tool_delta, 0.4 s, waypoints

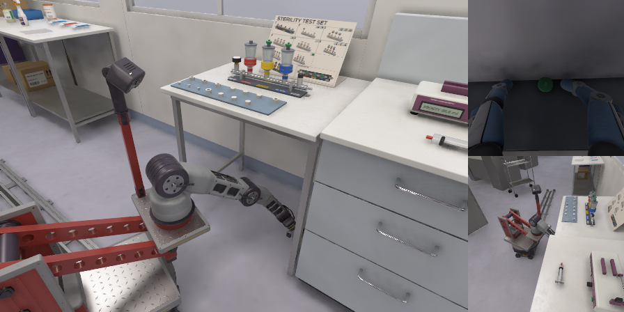R 434 1283 1008, 64 60 -49, 61 0 79, 79, tips 18 -63 151, 18 31 147, -18 102 129, -18 -102 129. Base. Camera 1316, 0 55 83, 100 0 0

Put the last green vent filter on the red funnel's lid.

R498500503499500501494t500507500i500500500m500500499r500500499 B500500500
